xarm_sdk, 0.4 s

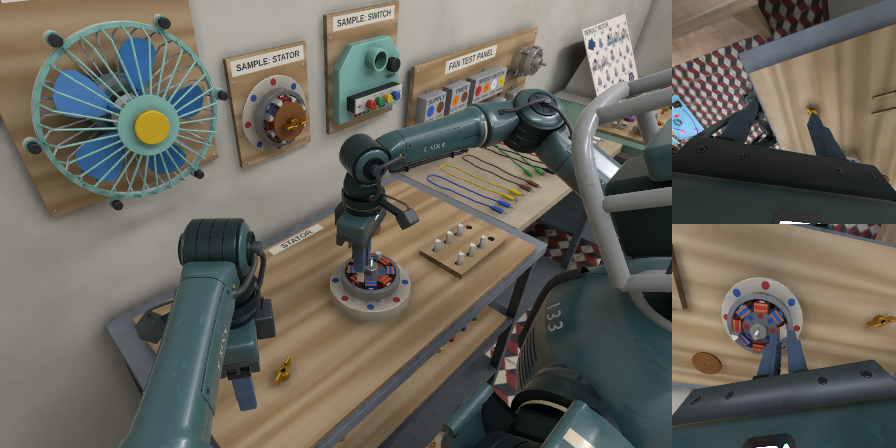R 448 41 128, 1 -1 -100, -39 92 -1, 10. L 371 329 158, 0 0 -100, 87 -50 0, 70. Base. Camera 39 463 642, 60 -54 -59, -67 -74 -1
right.set_servo_cartesian([447.9, 40.6, 128.3, -179.3, 0.1, -157.3])
right.set_gripper_position(80)
left.set_servo_cartesian([371.0, 328.8, 158.3, 179.9, -0.2, 59.9])
left.set_gripper_position(542)
base.move(0.0, 0.0, 0.0)

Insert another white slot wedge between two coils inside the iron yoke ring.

right.set_servo_cartesian([447.2, 40.6, 122.6, -179.6, -0.1, -157.5])
right.set_gripper_position(2)
left.set_servo_cartesian([370.9, 328.6, 158.2, 179.9, -0.1, 59.9])
